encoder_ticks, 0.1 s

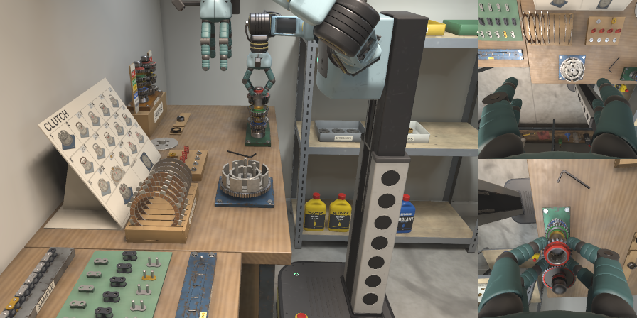R joints 86 42 -80 134 93 -98 94, 313 -96 184, 0 -1 -100, 100 -4 0, 26, tips 20 -21 129, 19 21 130, -19 20 130, -19 -21 130. L joints 145 69 -114 96 -68 115 -62, 404 380 386, 0 0 -100, 0 -100 0, 112, tips 19 66 131, 19 -66 131, -19 -66 131, -19 66 131. Torso joints 767. Base. Camera 313 1283 561, 5 -91 -42, -100 -5 0
3026,2523,1139,3571,3105,937,3118,26,20,-21,129,19,21,130,-19,20,130,-19,-21,130,3693,2834,753,3142,1273,3361,1343,112,19,66,131,19,-66,131,-19,-66,131,-19,66,131,767,0,0,2048

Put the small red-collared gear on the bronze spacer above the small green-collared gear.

3014,2525,1126,3574,3082,947,3118,10,17,15,108,21,-31,84,-17,-30,85,-17,30,85,3693,2834,753,3142,1273,3361,1343,112,19,66,131,19,-66,131,-19,-66,131,-19,66,131,767,0,0,2048
